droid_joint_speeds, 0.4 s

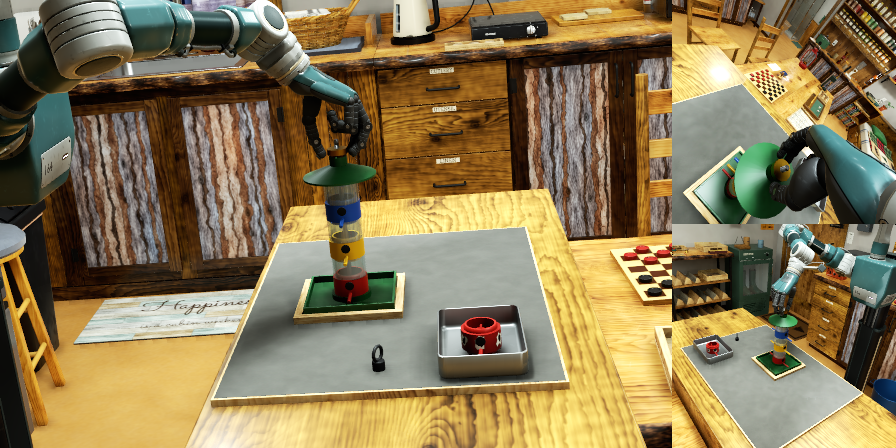R joints 121 32 -113 102 -97 58 -121, 580 -19 270, -1 -1 -100, 96 27 -1, 34, tips 14 23 125, 24 71 125, 7 72 126, -10 41 65, -22 40 57. Torso joints 729. Base. Camera 790 -1610 644, -13 95 -30, 99 11 -10

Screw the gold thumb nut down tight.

[-0.09, 0.11, 0.07, -0.07, 0.31, -0.21, -0.81, 0.75, 0.002, 0.018, -0.002, 0.000, -0.011, 0.000, 0.000, -0.011, -0.003, 0.001, -0.001, 0.000, 0.002, -0.002, 0.004, 0.001, 0.000, 0.000, 0.000]
